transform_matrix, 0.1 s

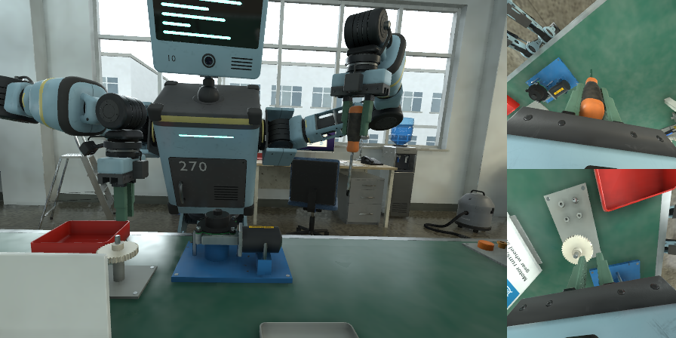R 459 -131 136, 1 -1 -100, -100 2 -1, 19. L 430 362 329, -1 -1 -100, 72 69 -1, 29. Base. Camera 995 107 318, -99 6 -15, 5 100 4
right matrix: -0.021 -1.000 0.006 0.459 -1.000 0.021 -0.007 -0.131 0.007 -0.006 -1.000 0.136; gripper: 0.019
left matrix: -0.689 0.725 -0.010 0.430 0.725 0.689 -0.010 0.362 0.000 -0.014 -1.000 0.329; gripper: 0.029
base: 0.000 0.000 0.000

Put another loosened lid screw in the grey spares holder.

right matrix: -0.020 -1.000 0.005 0.451 -1.000 0.020 -0.003 -0.067 0.003 -0.005 -1.000 0.135
left matrix: -0.689 0.725 -0.010 0.430 0.725 0.689 -0.010 0.362 -0.001 -0.014 -1.000 0.329; gripper: 0.000
